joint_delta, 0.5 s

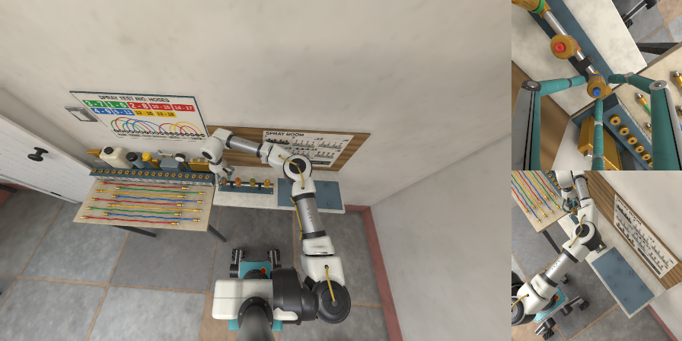R joints 104 -3 -101 64 -77 84 135, 546 186 89, 0 0 -100, -35 94 0, 45, tips 0 -29 199, 26 13 199, -23 17 199. Torso joints 282. Base. Camera 125 -2 980, 47 1 -88, 1 -100 0

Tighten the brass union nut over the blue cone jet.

R515501509498509515498501t500500500i500501500m498498500 B500500500
